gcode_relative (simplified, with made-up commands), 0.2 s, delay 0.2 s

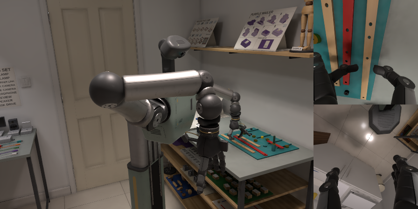R 379 -346 351, 0 -1 -100, 0 100 -1, 126, tips 0 -75 145, 23 74 147, 0 74 147, -23 74 147. L 203 685 38, 4 5 -100, -60 -80 -7, 31, tips 0 25 129, 23 -102 130, 0 -24 130, -23 -103 129. Base. Camera 632 -1033 800, -52 81 -27, 85 52 -5

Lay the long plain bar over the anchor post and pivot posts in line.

T2 G91 G1 X0.6 Y0.2 Z-12.1 A0.0 B0.0 C0.0 S31.2
